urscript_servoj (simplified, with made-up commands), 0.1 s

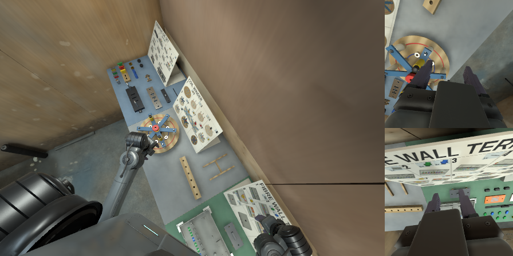R joints -34 10 0 133 45 -102 -9, 220 -324 227, 0 0 -100, -50 -87 0, 46. L joints -30 -5 11 128 8 -97 -121, 250 309 201, 1 0 -100, -98 19 -1, 76. Torso joints 680. Base. Head 29 68. Camera 210 28 968, 33 18 -93, 48 -88 0
right: servoj([-0.6016, 0.1669, 0.0079, 2.3243, 0.7806, -1.7727, -0.1589])
right: rq_move(130)
left: servoj([-0.5222, -0.0945, 0.1960, 2.2278, 0.1445, -1.6935, -2.1172])
left: rq_move(49)
set_torso([0.680])
set_base([0.000, 0.000, 0.0000])
set_head([0.5042, 1.1850])

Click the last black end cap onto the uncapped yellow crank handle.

right: servoj([-0.6019, 0.1677, 0.0069, 2.3252, 0.7804, -1.7723, -0.1574])
left: servoj([-0.6824, -0.1170, 0.1553, 2.3065, 0.2110, -1.6117, -2.1625])
left: rq_move(8)
set_head([0.5019, 1.1849])
